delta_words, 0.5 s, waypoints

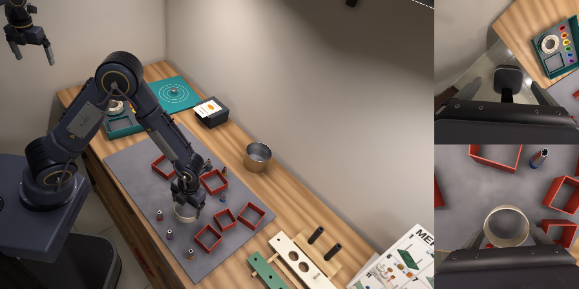R 0 880 510, 1 100 0, 81 0 -59, 93. L -596 637 942, 0 100 0, 99 0 -11, 110. Base. Camera 1791, 9 73 68, 99 -12 0

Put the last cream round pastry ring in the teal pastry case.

R left 17 up 65 away 39 ccw 1 close 4 L right 0 B500500500
